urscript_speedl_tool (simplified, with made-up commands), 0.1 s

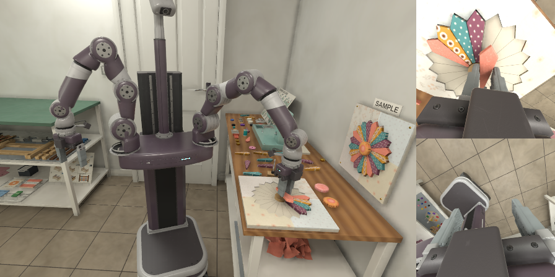R -546 448 797, 0 100 -1, -96 0 29, 94. L 315 507 707, 0 100 1, -91 0 -41, 24. Base. Camera 576, 1 38 92, 100 -3 0

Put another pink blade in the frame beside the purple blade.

right: speedl(in_tool([0.000, 0.000, 0.000, 0.00, 0.00, 0.00]), a=5)
right: rq_move(0)
left: speedl(in_tool([0.148, -0.022, 0.042, 0.02, -0.03, 0.35]), a=5)
left: rq_move(205)
set_base([0.000, 0.000, 0.00])
